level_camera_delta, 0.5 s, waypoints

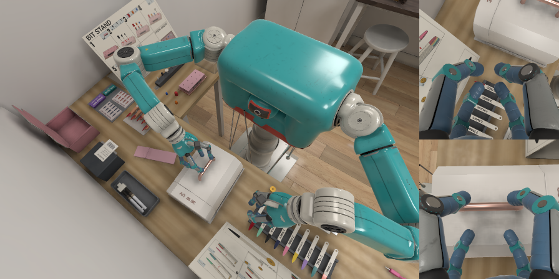R -88 673 253, 48 80 -35, -87 41 -25, 61, tips 0 -37 123, 37 0 123, 0 37 123, -37 0 123. L 74 608 84, -60 79 13, -41 -44 80, 22, tips 0 18 123, 18 0 123, 0 -18 123, -18 0 123. Base. Camera 828, -8 89 45, 100 9 0

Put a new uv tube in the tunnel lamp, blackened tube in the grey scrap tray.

R457429532500500500499t500500500i500500500m500500500r500500500 L500500500i500500500m500500500r500500500 B500500500
